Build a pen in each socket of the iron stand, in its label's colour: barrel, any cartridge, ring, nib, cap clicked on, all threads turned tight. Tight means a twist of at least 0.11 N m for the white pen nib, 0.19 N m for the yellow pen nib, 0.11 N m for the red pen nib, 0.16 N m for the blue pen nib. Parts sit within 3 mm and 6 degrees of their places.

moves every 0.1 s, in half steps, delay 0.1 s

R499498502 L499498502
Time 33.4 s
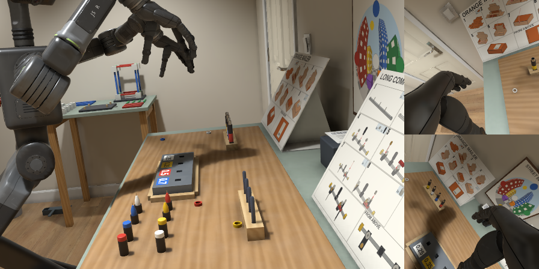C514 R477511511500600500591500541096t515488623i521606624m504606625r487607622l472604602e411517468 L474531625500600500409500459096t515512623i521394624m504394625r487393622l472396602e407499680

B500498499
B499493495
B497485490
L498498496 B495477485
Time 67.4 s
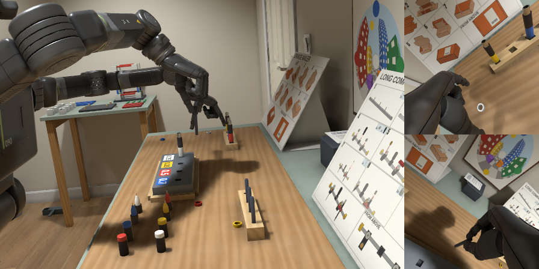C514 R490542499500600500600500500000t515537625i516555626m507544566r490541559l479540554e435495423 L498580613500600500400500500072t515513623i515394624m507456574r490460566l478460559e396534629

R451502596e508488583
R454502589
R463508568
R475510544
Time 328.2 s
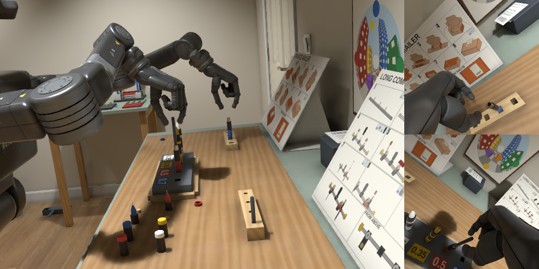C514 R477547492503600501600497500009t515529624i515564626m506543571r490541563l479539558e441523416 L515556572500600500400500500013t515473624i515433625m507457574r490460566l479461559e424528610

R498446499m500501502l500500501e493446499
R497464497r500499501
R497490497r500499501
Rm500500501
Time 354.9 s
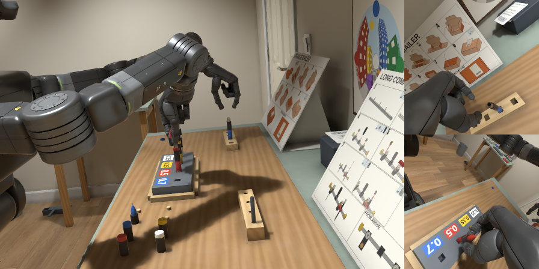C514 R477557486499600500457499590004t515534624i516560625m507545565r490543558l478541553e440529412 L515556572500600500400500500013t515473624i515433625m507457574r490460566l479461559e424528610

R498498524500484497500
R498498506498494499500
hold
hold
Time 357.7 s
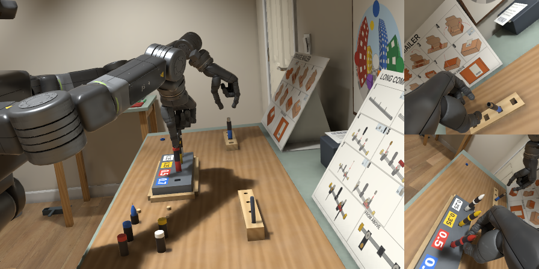C514 R477561491500600499518501598003t515534624i516559625m507545563r490542556l478541551e436528405 L514556572500600500400500500013t515473624i515433625m507457574r490460566l479461559e424528610

R496500499500598500500
R496500499500596500500e499474502
R496500499501598498500
R496500499501602498500
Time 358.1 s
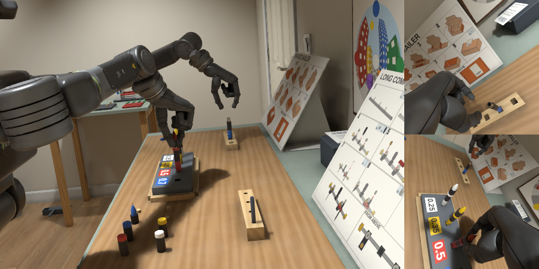C514 R477561491499600500576500565003t515534624i516559625m507545563r490543556l478541551e433521400 L515556572500600500400500500013t515473624i515433625m507457574r490460566l479461559e424528610

R496500499500610500500
R496500502498618499500
R496500502497622500500e537474604
R496500502497622500500e524440614
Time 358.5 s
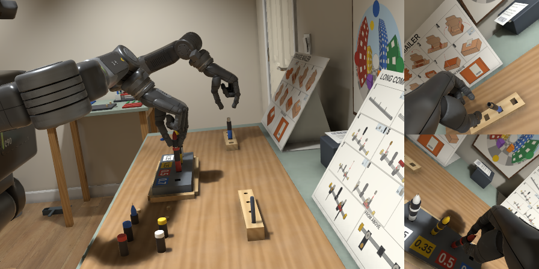C514 R477561491500600501600500493003t515534624i516559625m507545563r490543556l478541551e438516412 L515556572500600500400500500013t515473624i515433625m507457574r490460566l479461559e424528610

R494502501497622500500e506408620 Le501504498
R494500501497624500500e491404623
R496500499497626500500e484424626
R497500500498598499500e484452597
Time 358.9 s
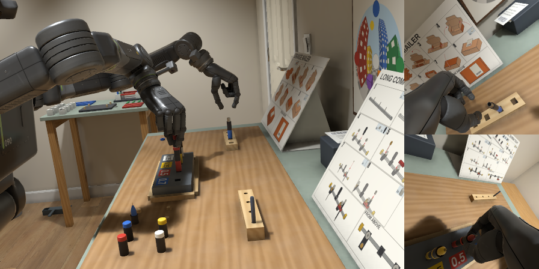C514 R477561492500600500560500420003t515534624i516559626m507545563r490543556l478541551e440501435 L515556572500600500400500500013t515473624i515433625m507457574r490460566l479461559e424528610

R497498500500554500500
hold
hold
hold
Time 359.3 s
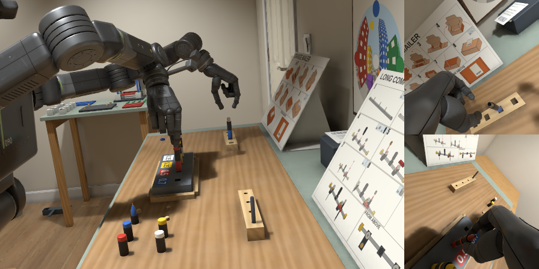C514 R477561492500600500529500404003t515534624i516559626m507545563r490543556l478541551e438495447 L515556572500600500400500500013t515473624i515433625m507457574r490460566l479461559e424528609

hold
R500500500500494500500t501509497i501492497
R501500498500480500500t500503499i500497499
R501500498500444500500t500499500i500501500
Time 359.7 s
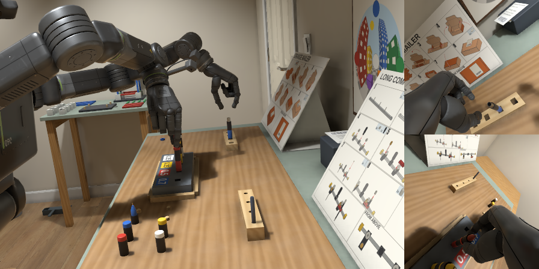C514 R477561492500600500532500405003t515534624i516560625m507545563r490543556l478541551e438495447 L515556572500600500400500500013t515473624i515433625m507457574r490460566l479461559e424528609

R500500497502406501500t500499500i500501500e489480434
R497498497502384501500t500498500i500502500
R497496497500380500500t500497500i500502500
R496496499500380500500t500495500i499504500m500500502r500499501l500499501e480504394
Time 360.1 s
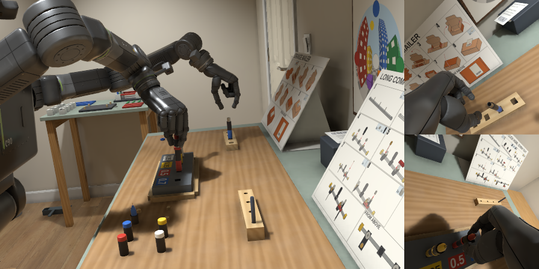C514 R477561492500600500583500444006t515532624i515562626m507545563r490543556l478541551e436492435 L515556572500600500400500500013t515473624i515433625m507457574r490460566l479461559e424528609

R496498499500380500500t500496500r500500503l501498503
R497498497501382498500t500498500i500502500m500499507r500499504l501498505
R500498497503386500500m500499504r500499503e476534409
R500498497502398501500m500499506r500497504
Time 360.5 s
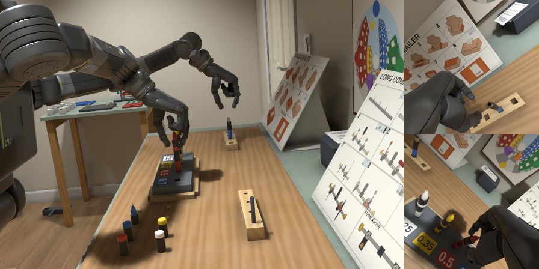C514 R477561492500600499597500524012t515528624i515566626m507544568r490542560l479539555e432496413 L515556572500600500400500500013t515473624i515433625m507457574r490460566l479461559e424528610

R500496497501410498500m499500505r500498504l500500502
R498498499503416500500m499500505r500498503
R500498500502418501500m500500502r500500502l500500502e510564478
R500498500500416500500m500500501r500500502e522594489
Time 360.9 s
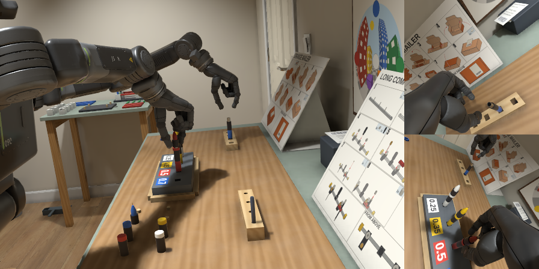C514 R477561492500600500564500577012t515528624i515566626m506543573r490539564l479539557e430504402 L515556572500600500400500500013t515473624i515433625m507457574r490460566l479461559e424528610

R500498497500414500500l500500502e529614505
R498500496500404500500e536616534
R497500497500392500500
R498500499500384500500
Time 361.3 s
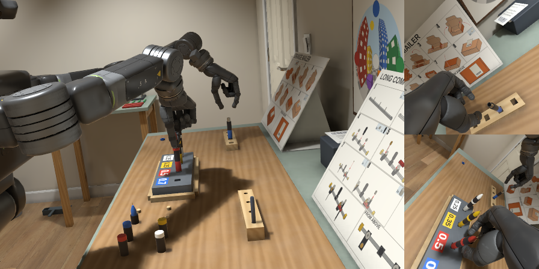C514 R477561492499600500505500600012t515528624i515566626m506543574r490540565l478539559e435524403 L515556572500600500400500500013t515473624i515433625m507457574r490460566l479461559e424528610

R499496502501386498500
R496496502501424498500
hold
hold
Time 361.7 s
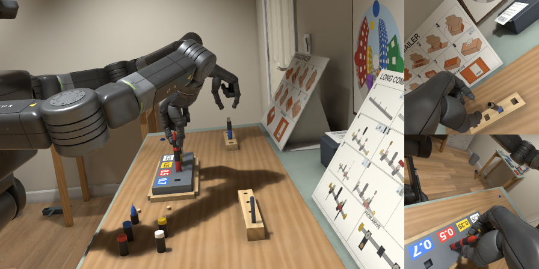C514 R477561492500600501445499583012t515528624i515566626m506543574r490540566l478539559e442530419 L515556572500600500400500500013t515473624i515433625m507457574r490460566l479461559e424528610

hold
R500498497500500500500
hold
hold
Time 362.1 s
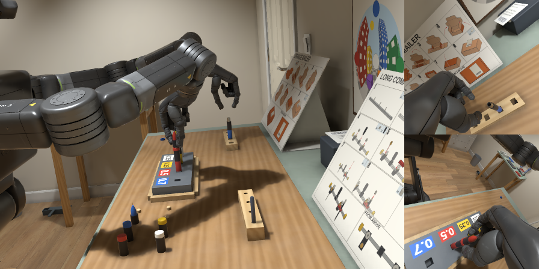C514 R477561492500600501445499583012t515528624i515566626m506543574r490540566l478539559e442529419 L515556572500600500400500500013t515473624i515433625m507457574r490460566l479461559e424528610

R498498499498506499500t500505500i500494500
R498498499498512499500
R497498497500514500500t500505500i500493500
R497498497500514500500t500504500i501493500
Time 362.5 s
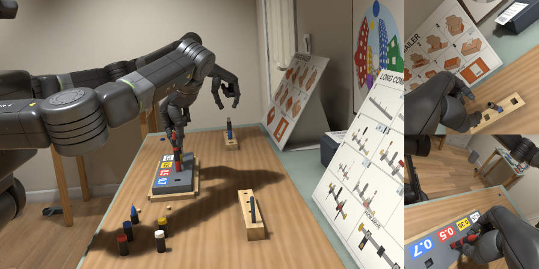C514 R477561492500600500449500586005t515532624i515561626m506543574r490540566l478539559e442529419 L515556572500600500400500500013t515473624i515433625m507457574r490460566l479461559e424528610

R497498497500516500500t500502500i500496499
R498498499500522500500t501506498i501493497m500500499r500501499l501500499
R498500499500554500500t502511496i502490496m500500497r500500497l501501497e480494451
R498498496501590498500
